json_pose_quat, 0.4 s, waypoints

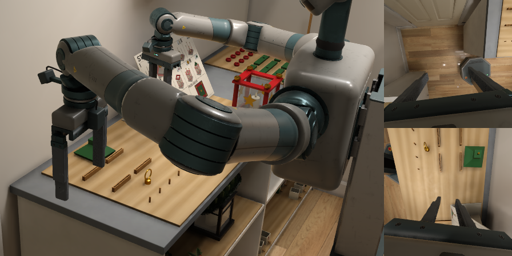R 621 -326 202, -1 0 -100, 96 -28 -1, 46. L 427 477 391, 0 0 -100, 0 -100 0, 128. Base. Camera -131 1378 1068, 31 -83 -47, -92 -38 8
{"right": {"position": [0.621, -0.326, 0.202], "rotation": [0.003, -0.799, -0.601, 0.003], "gripper": 0.046}, "left": {"position": [0.427, 0.477, 0.391], "rotation": [0.000, 1.000, 0.000, -0.001], "gripper": 0.128}, "base": [0.000, 0.000, 0.000]}

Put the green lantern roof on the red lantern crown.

{"right": {"position": [0.743, -0.202, 0.142], "rotation": [0.002, -0.764, -0.646, 0.000]}}
